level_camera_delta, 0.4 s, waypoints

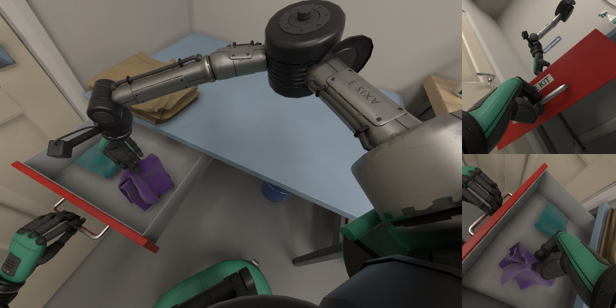R -233 436 257, 32 93 -17, -84 36 40, 3, tips 14 32 125, 21 50 125, 4 49 126, -12 47 122, -28 49 109. L -352 507 130, 36 47 81, -23 88 -41, 0, tips 14 -42 123, 22 -52 124, 4 -52 123, -13 -54 121, -29 -55 109. Base. Head -25 42. Camera 1207, 7 80 60, 100 -9 0

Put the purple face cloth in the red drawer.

R469522515498500493497t507546475i496474486m502485491r500501500l500500500 L499499499499500498500t504468482i498512494m500503498r500502499l502507498 B500500500
